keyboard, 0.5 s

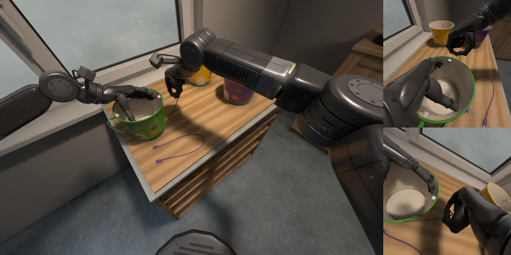R -85 333 419, -16 98 -10, -50 1 86, 0, tips 17 38 105, 19 54 110, 7 46 62, -10 43 56, -22 42 50. L -181 340 349, 54 82 -19, -32 -1 -95, 96, tips 12 13 121, 20 -121 114, 4 -120 115, -12 -123 111, -28 -116 93. Base. Head 9 34. Camera 461, -3 78 62, 100 4 0

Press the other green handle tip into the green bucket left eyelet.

R> a10 w13 q6 L> f3 s1 e2
